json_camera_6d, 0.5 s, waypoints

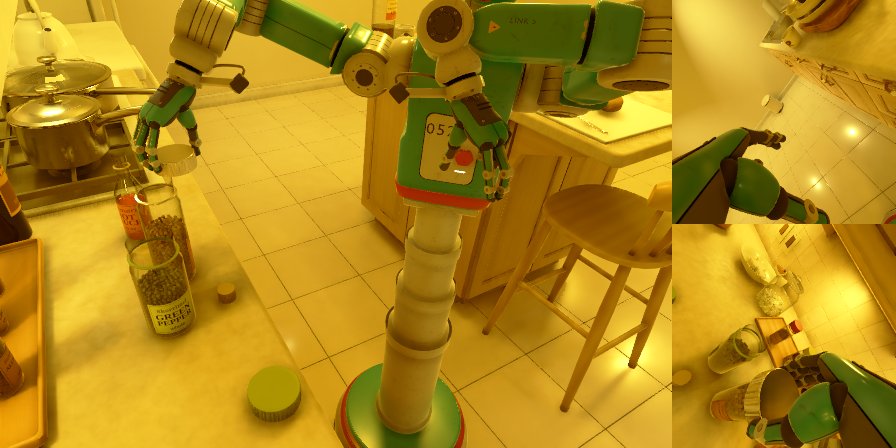R -201 -83 557, -1 81 59, -67 43 -61, 47, tips 10 2 82, 14 58 83, 2 60 82, -8 58 80, -18 55 72. L 152 -52 512, -2 81 59, -55 -50 67, 63, tips 10 8 81, 16 -69 82, 4 -70 83, -7 -27 44, -15 -25 40. Camera 463, 2 -81 -59
{"right": {"position": [-0.201, -0.083, 0.557], "rotation": [0.744, 0.399, -0.536, -0.668, 0.429, -0.609], "gripper": 0.047, "thumb": [0.010, 0.002, 0.082], "index": [0.014, 0.058, 0.083], "middle": [0.002, 0.060, 0.082], "ring": [-0.008, 0.058, 0.080], "little": [-0.018, 0.055, 0.072]}, "left": {"position": [0.152, -0.052, 0.512], "rotation": [-0.836, 0.312, -0.452, -0.549, -0.501, 0.669], "gripper": 0.063, "thumb": [0.010, 0.008, 0.081], "index": [0.016, -0.069, 0.082], "middle": [0.004, -0.070, 0.083], "ring": [-0.007, -0.027, 0.044], "little": [-0.015, -0.025, 0.040]}}

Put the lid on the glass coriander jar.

{"right": {"position": [-0.265, -0.096, 0.582], "rotation": [0.720, 0.419, -0.553, -0.693, 0.413, -0.591], "gripper": 0.032, "thumb": [0.010, 0.015, 0.082], "index": [0.013, 0.053, 0.083], "middle": [0.003, 0.055, 0.082], "ring": [-0.008, 0.054, 0.080], "little": [-0.018, 0.056, 0.072]}, "left": {"position": [0.152, -0.052, 0.511], "rotation": [-0.836, 0.312, -0.452, -0.549, -0.500, 0.669], "gripper": 0.063, "thumb": [0.010, 0.008, 0.081], "index": [0.016, -0.069, 0.082], "middle": [0.004, -0.070, 0.083], "ring": [-0.007, -0.027, 0.044], "little": [-0.014, -0.025, 0.040]}}
